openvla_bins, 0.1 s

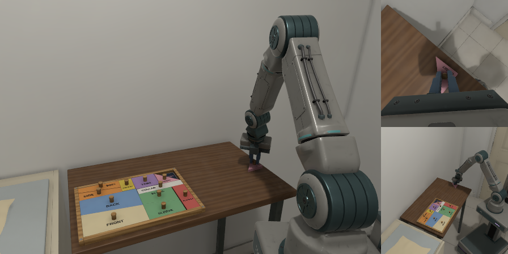R 258 134 1113, 10 76 64, 94 14 -32, 14. Base. Camera 554, 2 -93 -36

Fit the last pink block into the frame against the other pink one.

127 120 124 128 126 127 0 128 128 128
